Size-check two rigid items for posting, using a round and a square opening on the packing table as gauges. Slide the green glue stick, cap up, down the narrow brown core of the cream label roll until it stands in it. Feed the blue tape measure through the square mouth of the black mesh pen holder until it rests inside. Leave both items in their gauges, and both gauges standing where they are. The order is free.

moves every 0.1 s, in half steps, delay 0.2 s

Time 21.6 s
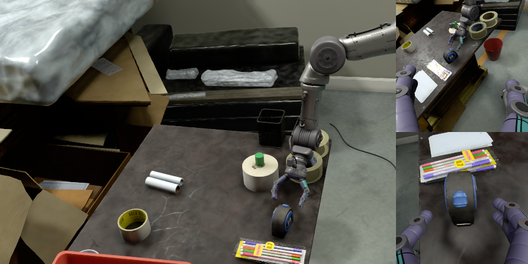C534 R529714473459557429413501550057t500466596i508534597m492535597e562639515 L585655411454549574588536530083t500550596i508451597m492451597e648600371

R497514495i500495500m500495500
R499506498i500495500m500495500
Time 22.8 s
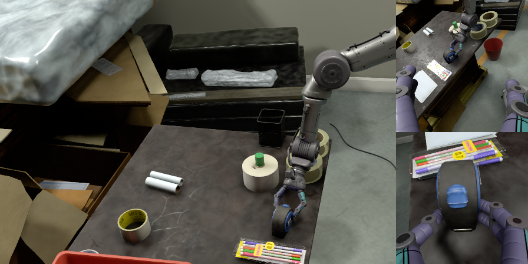C534 R528719471459557429414501550029t500478596i508518597m492518597e563643512 L585655411454549575588536530083t500550596i508451597m492451597e648600371

Rt500526488i500480492m500480492
Rt500533481i500474487m500474487
hold
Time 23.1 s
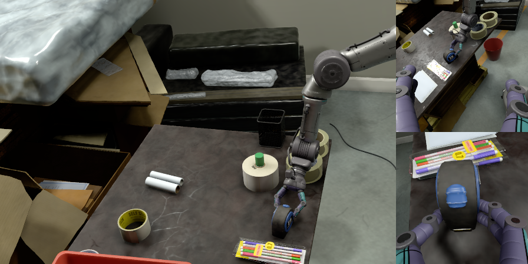C534 R528719471459557429414501550028t500479596i508518597m492518597e563643512 L585655411454549574588536530083t500550596i508451597m492451597e648600371

R500498500i500473487m500473487
R500488500
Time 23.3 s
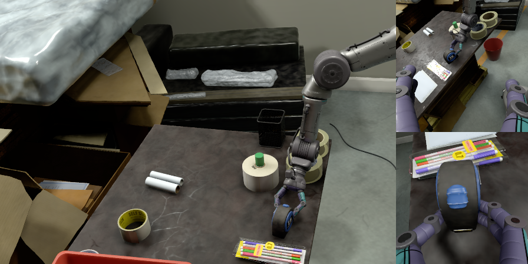C534 R528719471459557429414501550026t500480595i508517596m492517596e563643512 L585655411454549574588536530083t500550596i508451597m492451597e648600371

R499476503
R500460507504498502500
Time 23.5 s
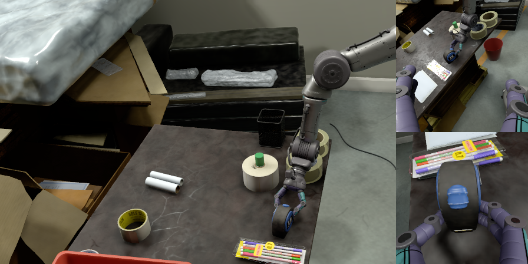C534 R528719471459557429414500550026t500480595i508517596m492517596e563642513 L585655411454549574588536530083t500550596i508451597m492451597e648600371

R500446516510496508500
R502440534518492515500
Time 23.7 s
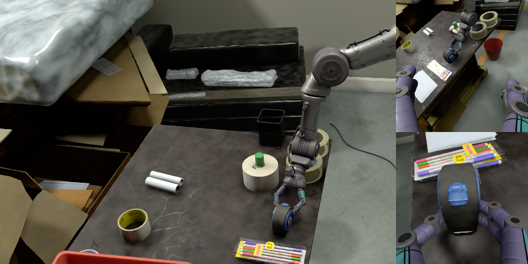C534 R528716472459557429413500550026t500480595i508517597m492517596e562638514 L585655411454549575588536530083t500550596i508451597m492451597e648600371

R503442550527488521500
R503446562535484526500
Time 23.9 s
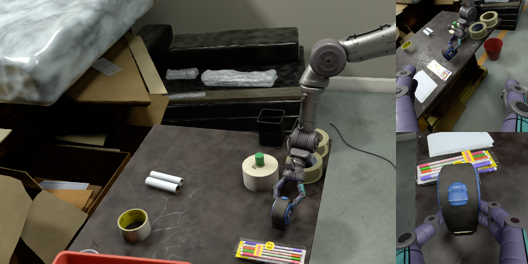C534 R528710474458559431413494548026t500480595i508517597m492517596e561630518 L585655411454549575588536530083t500550596i508451597m492451597e648600371

R503450571541480529500
R504452575544478529500
